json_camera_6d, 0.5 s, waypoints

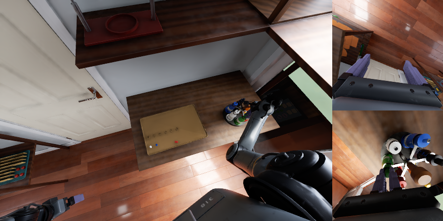R 568 35 839, 0 41 91, 13 -90 41, 14. L -447 438 559, 0 41 91, -85 47 -22, 94. Base. Head -31 66. Camera 942, 0 -41 -91
{"right": {"position": [0.568, 0.035, 0.839], "rotation": [-0.991, -0.118, 0.056, 0.131, -0.903, 0.410], "gripper": 0.014}, "left": {"position": [-0.447, 0.438, 0.559], "rotation": [0.521, 0.777, -0.353, -0.854, 0.474, -0.216], "gripper": 0.094}, "base": [0.000, 0.000, 0.000], "head": [-0.548, 1.144]}

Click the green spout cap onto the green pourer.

{"right": {"position": [0.568, 0.035, 0.839], "rotation": [-0.991, -0.119, 0.053, 0.131, -0.902, 0.411], "gripper": 0.026}, "left": {"position": [-0.447, 0.439, 0.559], "rotation": [0.521, 0.777, -0.353, -0.854, 0.474, -0.216], "gripper": 0.094}, "base": [0.000, 0.000, 0.000], "head": [-0.546, 1.144]}
